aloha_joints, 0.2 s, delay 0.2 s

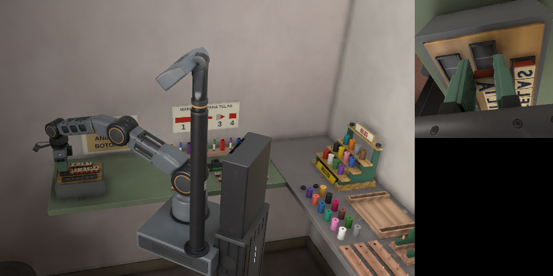R joints -4 59 48 0 74 -37, 676 39 120, -1 1 -100, 65 -76 -1, 23. Torso joints 526. Base. Camera -564 1139 1095, 39 -79 -47, -89 -45 3
[-0.062, 1.031, 0.832, 0.006, 1.289, -0.654, 0.25, 0.526, 0.000, 0.000, 0.000]

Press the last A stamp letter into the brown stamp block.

[-0.061, 1.039, 0.843, 0.005, 1.268, -0.655, 0.00, 0.526, 0.000, 0.000, 0.000]
